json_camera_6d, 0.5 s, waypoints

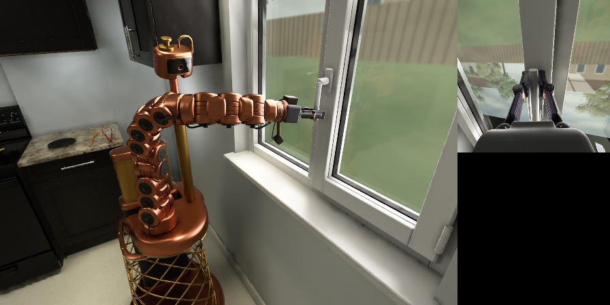R 284 -124 780, 95 0 30, -28 -40 88, 16. Camera 1553, -5 -90 -43
{"arm": {"position": [0.284, -0.124, 0.780], "rotation": [-0.116, 0.918, 0.380, -0.276, -0.397, 0.875], "gripper": 0.016}}

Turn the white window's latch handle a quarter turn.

{"arm": {"position": [0.299, -0.118, 0.751], "rotation": [0.035, 0.995, 0.093, -0.234, -0.082, 0.969], "gripper": 0.000}}
